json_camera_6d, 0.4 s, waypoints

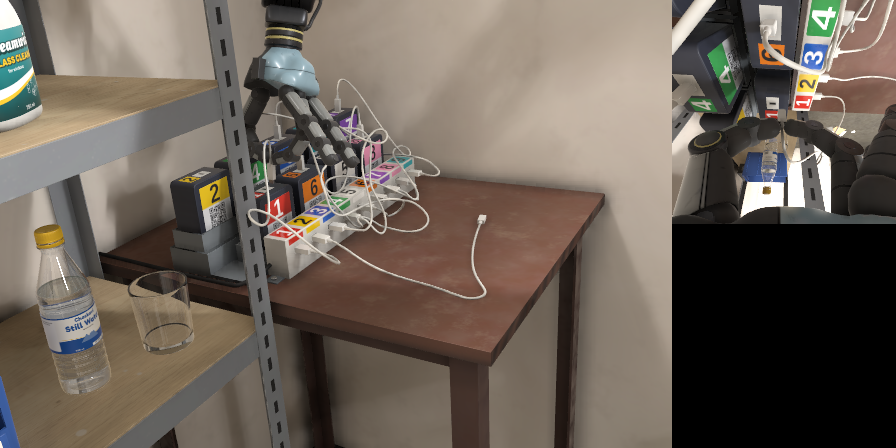R -100 -99 1127, -10 99 7, 85 12 -52, 4, tips 0 -17 158, 30 126 156, 0 10 162, -30 125 156. Base. Camera 484, -9 -92 -37
{"arm": {"position": [-0.100, -0.099, 1.127], "rotation": [0.525, -0.008, 0.851, 0.845, 0.119, -0.521], "gripper": 0.004, "thumb": [0.000, -0.017, 0.158], "index": [0.030, 0.126, 0.156], "middle": [0.000, 0.010, 0.162], "ring": [-0.030, 0.125, 0.156]}, "base": [0.000, 0.000, 0.000]}

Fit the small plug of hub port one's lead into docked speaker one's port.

{"arm": {"position": [-0.103, -0.099, 1.129], "rotation": [0.528, -0.019, 0.849, 0.845, 0.115, -0.523], "gripper": 0.000, "thumb": [0.000, -0.003, 0.150], "index": [0.030, 0.126, 0.155], "middle": [0.000, -0.014, 0.145], "ring": [-0.030, 0.126, 0.156]}, "base": [0.000, 0.000, 0.000]}
